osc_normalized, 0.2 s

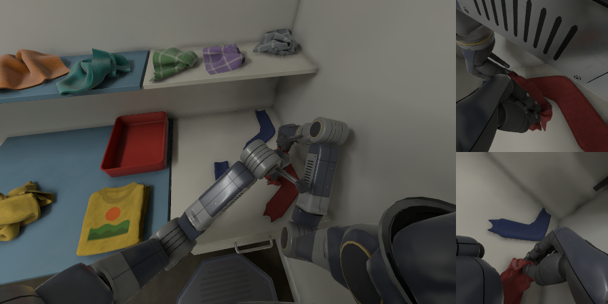R 490 -293 850, 4 0 -100, 100 8 4, 0, tips 16 38 125, 22 51 126, 5 48 126, -12 47 122, -27 49 109. L 376 -228 848, 1 -1 -100, -61 79 -2, 0, tips 15 -39 125, 22 -51 126, 3 -47 125, -12 -47 122, -28 -49 109. Base. Head -10 52. Camera 111 -19 1365, 60 -10 -79, -17 -98 0

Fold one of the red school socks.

[-0.083, -0.093, -0.042, 0.000, 0.000, 0.000, 1.00, 0.000, 0.000, 0.000, 0.000, 0.000, 0.000, 0.000, 0.000, 0.000, 0.000, 0.000, 0.000, 0.000, 0.000, 0.000, -0.081, -0.088, -0.038, 0.000, 0.000, 0.000, 1.00, 0.000, 0.000, 0.000, 0.000, 0.000, 0.000, 0.000, 0.000, 0.000, 0.000, 0.000, 0.000, 0.000, 0.000, 0.000, 0.000, 0.000, 0.000, 0.000, 0.000]
